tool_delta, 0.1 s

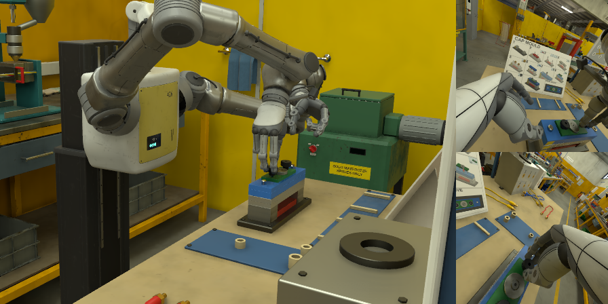R 115 350 1283, 1 100 -1, -35 0 -94, 18, tips 16 33 134, 27 68 136, 7 67 135, -11 46 60. L 215 304 1466, -35 58 -74, -91 0 42, 30, tips 13 -18 134, 16 -83 135, 7 -47 80, -11 -43 71. Base. Camera 484, 1 24 97, 100 -3 0

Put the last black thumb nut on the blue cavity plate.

R500500500500499545485t503521493i497489496m499493498r500500500 L500500500500500500501t500501500m500499500r500500500 B500500500
